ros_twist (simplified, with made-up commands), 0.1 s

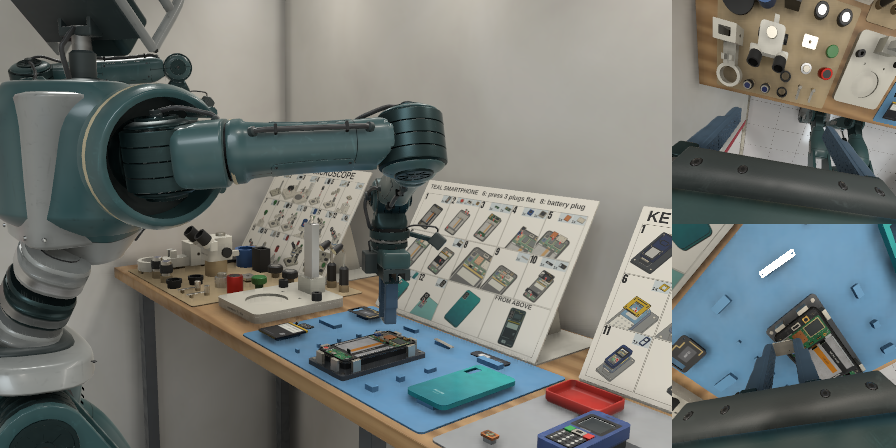R 478 -170 62, 0 0 -100, -45 -89 0, 26. L 365 430 296, 0 0 -100, 0 -100 0, 110. Base. Camera -278 -1026 415, 59 79 -17, 80 -60 1

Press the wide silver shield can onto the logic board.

right_twist: {linear: {x: -0.035, y: -0.118, z: -0.008}, angular: {x: -0.01, y: -0.01, z: 1.17}}
right_gripper: {position: 0.022}
left_twist: {linear: {x: 0.000, y: 0.000, z: 0.000}, angular: {x: 0.00, y: 0.00, z: 0.00}}
left_gripper: {position: 0.110}
cmd_vel: {linear: {x: 0.000, y: 0.000}, angular: {z: 0.00}}
